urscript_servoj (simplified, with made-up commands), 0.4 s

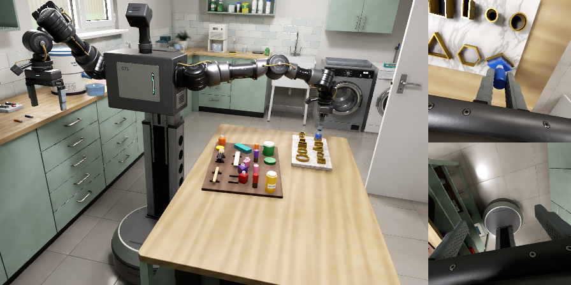R joints 132 -1 -127 67 -75 53 151, 585 -93 324, 0 0 -100, 0 -100 0, 110. L joints 66 119 -131 34 -54 56 113, -202 847 100, 1 0 -100, -100 -6 -1, 19. Torso joints 729. Base. Camera 1441 753 665, -88 -25 -40, -29 96 3
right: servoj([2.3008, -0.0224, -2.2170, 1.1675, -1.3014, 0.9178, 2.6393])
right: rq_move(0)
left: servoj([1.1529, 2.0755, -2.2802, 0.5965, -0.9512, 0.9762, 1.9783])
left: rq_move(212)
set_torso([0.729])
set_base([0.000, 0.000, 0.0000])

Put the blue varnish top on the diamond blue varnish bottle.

left: servoj([1.1810, 2.0795, -2.3098, 0.6315, -0.8986, 0.9416, 1.9112])
left: rq_move(255)
set_base([0.000, 0.000, 0.0002])
